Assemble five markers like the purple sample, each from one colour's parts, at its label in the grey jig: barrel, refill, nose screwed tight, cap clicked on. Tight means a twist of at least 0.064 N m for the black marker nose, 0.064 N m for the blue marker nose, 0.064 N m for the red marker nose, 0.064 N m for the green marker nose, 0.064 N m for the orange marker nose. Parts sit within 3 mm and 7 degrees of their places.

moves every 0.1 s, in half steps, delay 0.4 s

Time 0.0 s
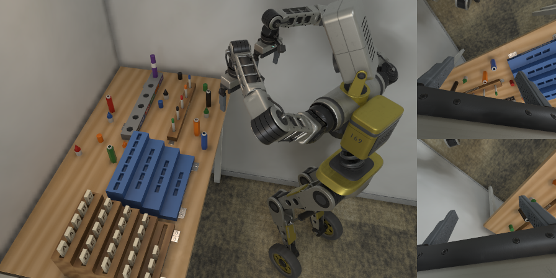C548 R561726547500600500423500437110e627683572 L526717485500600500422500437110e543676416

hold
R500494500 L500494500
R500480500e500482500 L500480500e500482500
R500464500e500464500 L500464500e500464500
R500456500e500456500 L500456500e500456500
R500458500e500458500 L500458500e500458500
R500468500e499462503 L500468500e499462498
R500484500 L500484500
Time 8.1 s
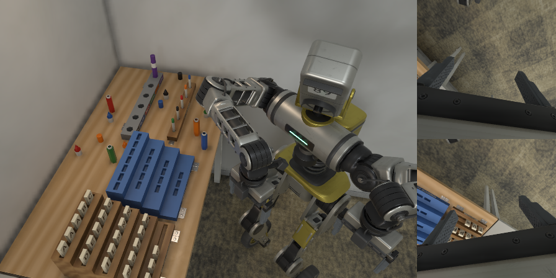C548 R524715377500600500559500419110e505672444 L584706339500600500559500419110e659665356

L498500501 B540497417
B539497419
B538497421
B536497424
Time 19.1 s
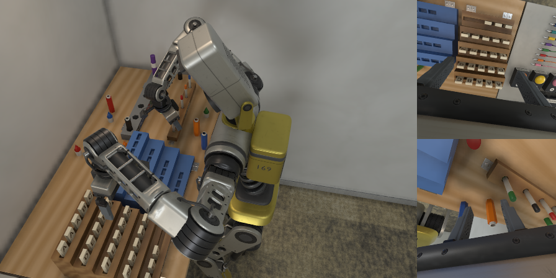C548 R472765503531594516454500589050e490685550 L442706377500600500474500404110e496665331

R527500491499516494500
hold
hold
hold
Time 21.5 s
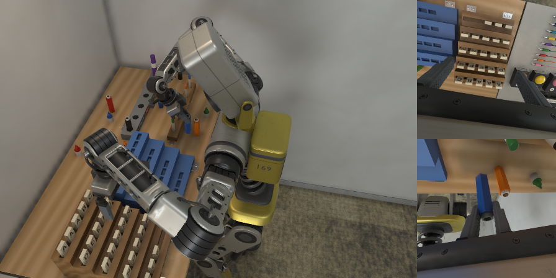C548 R482758504549587505489500599023e496687555 L442706377500600500474500404110e496665331

R390542558501462502500e448530459
R390548558501462502500
R392550557501462502500
R397548554501464502500
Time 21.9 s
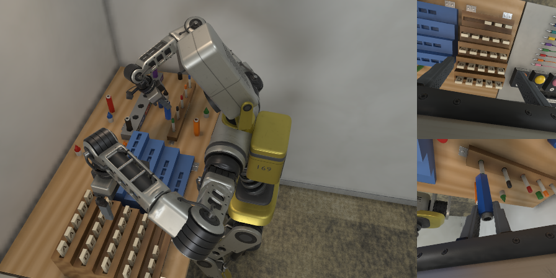C548 R458748516546587520460501592023e489685548 L442706377500600500474500404110e496665331

R412542544501472502500
R432532535501480502500
R461520521501488502500
hold
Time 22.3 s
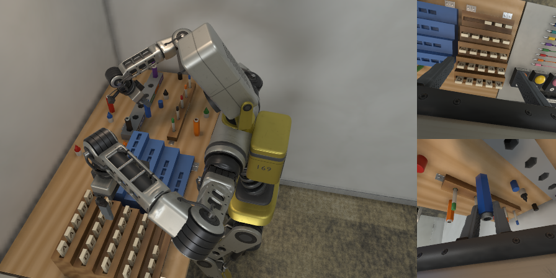C548 R435757528539587531436501577023e477692539 L442706377500600500474500404110e496665331

R497504502
R498502501501500502500
hold
R501510502
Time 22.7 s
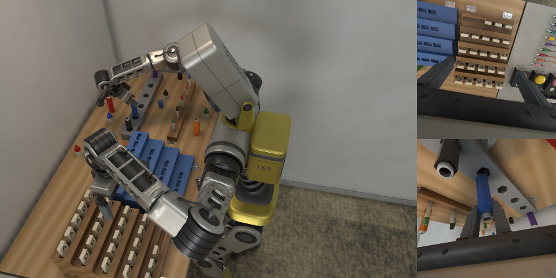C548 R420764535534587537426501567023e471700530 L442706377500600500474500404110e496665331

R499518503500502500500
R499526503
R498530501
R498534501
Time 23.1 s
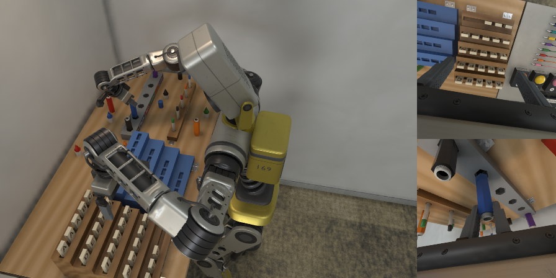C548 R420764536533587537425500566023e471700530 L442706377500600500474500404110e496665331

R498536501
R498522501
hold
hold
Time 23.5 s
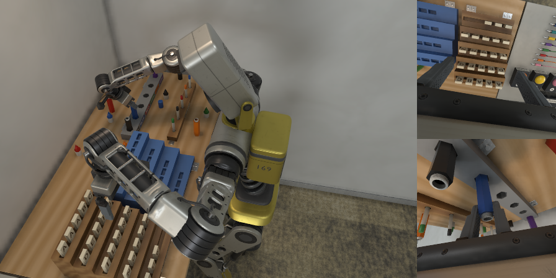C548 R420769536534587537426501567023e470703529 L442706377500600500474500404110e496665331

R498502501501500502521
hold
hold
hold
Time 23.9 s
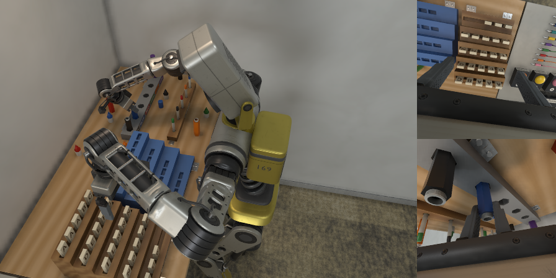C548 R420774536534587537426500567023e469706529 L442706377500600500474500404110e496665331

R498482501500494500500
R495452503500482500500
R486444508500460500506
R471460517500432500500
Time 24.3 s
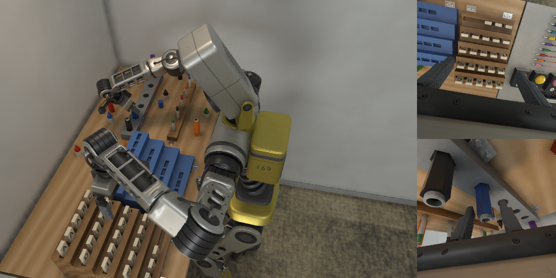C548 R420774536533587537426500567044e470706529 L442706377500600500474500404110e496665331

R452480526500410500500
R440494533500396500500
R435502536500390500500e529482541
R433506537499388498500
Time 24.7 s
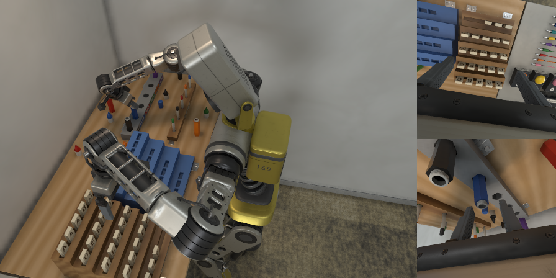C548 R418766537527587542416500555050e471700531 L442706377500600500474500404110e496665331

R435506536500392500500
R439508534500398500500
R444508531500406500500
R446506530500418500500
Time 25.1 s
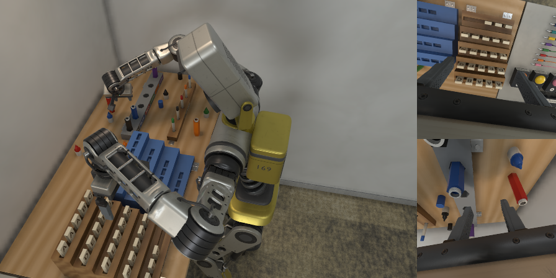C548 R408764542497587550400499494050e476695538 L442706377500600500474500404110e496665331

R449506528500432500500
R466504518501458502500
R488502507501484502500
hold
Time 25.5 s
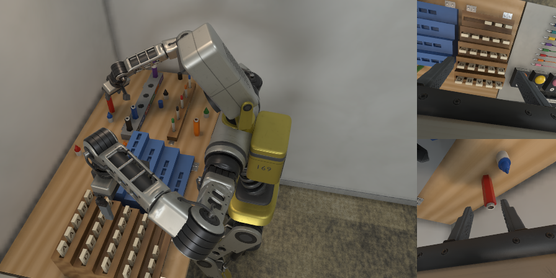C548 R393765551460587530440500420050e483698548 L442706377500600500474500404110e496665331

R500500500500500500500
R500500500
hold
R500502500
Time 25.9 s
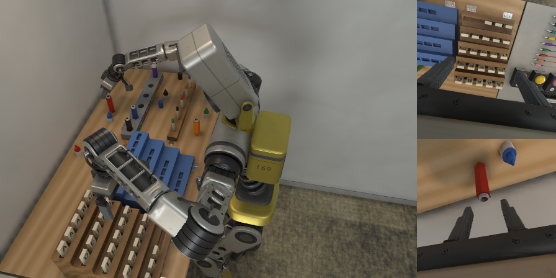C548 R386766555452587515469500405050e483704548 L442706377500600500474500404110e496665331

R502522499
R503546498
R503550498
R500536500500498500460
R500518500500498500460
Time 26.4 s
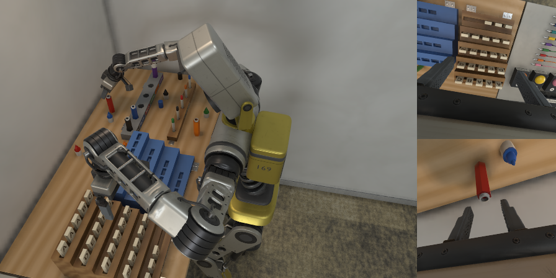C548 R386767555452586515469500405050e483704548 L442706377500600500474500404110e496665331

R499506498500500500465
R500502500
hold
R500498500
